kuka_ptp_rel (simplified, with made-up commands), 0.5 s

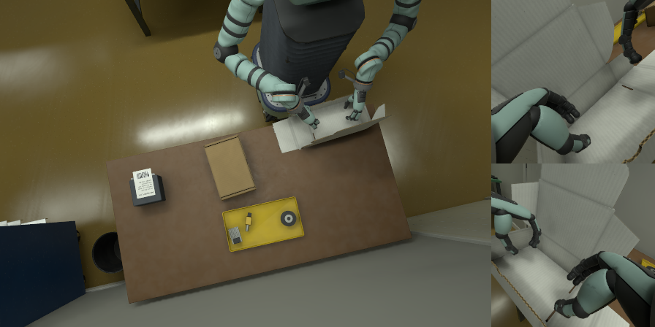R joints 17 30 -19 116 68 -82 51, 428 -113 816, -17 42 -89, 95 31 -4, 34, tips 13 16 105, 18 62 105, 3 64 106. L joints 23 17 -41 115 25 -93 82, 437 30 794, 8 -20 -98, -100 3 -9, 29, tips 13 -19 104, 18 -60 105, 4 -60 105. Torso joints 235. Base. Camera 706 -438 1975, -13 3 -99, 22 97 0

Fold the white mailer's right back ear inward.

R: PTP_REL {A1 -4.72, A2 1.47, A3 9.94, A4 -9.99, A5 14.17, A6 15.76, A7 -18.24}
R: GRIP(30.5)
R: SET_thumb({thumb_x 0.3, thumb_y -1.8, thumb_z 0.2})
R: SET_index({index_x 0.0, index_y 1.5, index_z 0.0})
R: SET_middle({middle_x 0.0, middle_y -1.6, middle_z 0.0})
L: PTP_REL {A1 2.73, A2 -3.26, A3 -3.51, A4 -11.46, A5 -4.30, A6 2.95, A7 -0.13}
L: GRIP(28.2)
